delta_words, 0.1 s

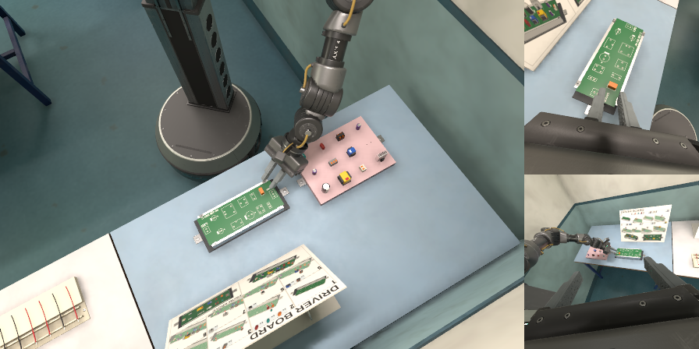R -443 425 587, 68 56 -47, -61 9 -79, 110. L -47 958 348, -50 75 -43, -65 0 76, 23. Camera 1037, -7 93 36, 100 7 0

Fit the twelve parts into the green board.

R right 0 tipaway 0 L right 20 up 1 away 15 ccw 9
